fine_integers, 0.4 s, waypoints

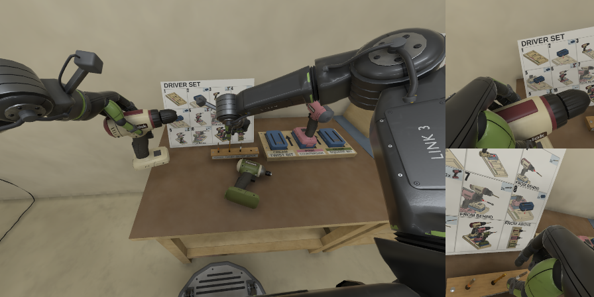R 574 -84 134, 9 8 -99, 82 -57 3, 9, tips 15 30 124, 15 63 125, 6 43 75, -10 40 66, -22 39 59. L 474 199 284, 19 -42 -89, -96 -26 -8, 45, tips 15 -15 125, 21 -75 125, 4 -74 125, -13 -71 121, -27 -72 109. Base. Camera 105 -5 539, 70 -7 -71, -9 -100 0
57352,-8439,13397,-27501,-14475,-1864,856,1463,2967,12449,1539,6327,12542,593,4318,7484,-994,4002,6635,-2159,3885,5947,47371,19861,28401,22530,-17603,6098,4492,1476,-1462,12452,2092,-7527,12547,394,-7381,12513,-1287,-7095,12132,-2742,-7247,10922,0,0,0

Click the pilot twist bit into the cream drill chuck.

58421,-7734,12397,-27241,-15629,-1,851,1497,2855,12455,1512,6358,12552,576,4326,7394,-1082,4012,6598,-2139,3883,5938,47234,19892,28810,22523,-17595,6104,3026,1994,-6163,10747,2026,-4904,11820,472,-5974,12084,-1181,-6542,11987,-2753,-7109,10904,0,82,0
